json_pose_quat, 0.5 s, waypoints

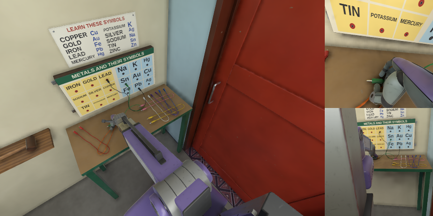R 700 -35 -5, 20 40 -90, 84 -53 -5, 8, tips 18 28 104, 18 65 103, 6 36 87, -8 31 78, -18 32 70. Base. Camera 11 117 855, 48 -46 -74, -69 -72 0
{"arm": {"position": [0.700, -0.035, -0.005], "rotation": [0.132, -0.856, -0.465, -0.186], "gripper": 0.008, "thumb": [0.018, 0.028, 0.104], "index": [0.018, 0.065, 0.103], "middle": [0.006, 0.036, 0.087], "ring": [-0.008, 0.031, 0.078], "little": [-0.018, 0.032, 0.070]}, "base": [0.000, 0.000, 0.000]}

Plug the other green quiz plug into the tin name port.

{"arm": {"position": [0.698, -0.033, -0.011], "rotation": [0.136, -0.856, -0.464, -0.183], "gripper": 0.000, "thumb": [0.018, 0.033, 0.104], "index": [0.019, 0.060, 0.105], "ring": [-0.008, 0.031, 0.077], "little": [-0.018, 0.032, 0.071]}}
